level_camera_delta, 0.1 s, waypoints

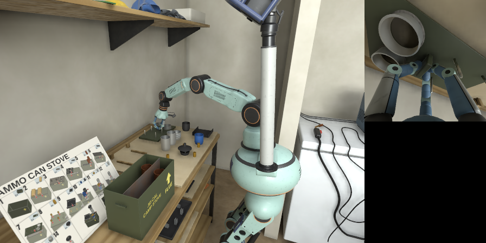R -171 610 1567, -23 97 10, -38 1 -93, 5, tips 0 -15 146, 3 6 146, -7 6 143. Base. Camera 659, 0 34 94, 100 0 0

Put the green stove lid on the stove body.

R503477497500501500521t500528482i473478472m526483477 B500500500
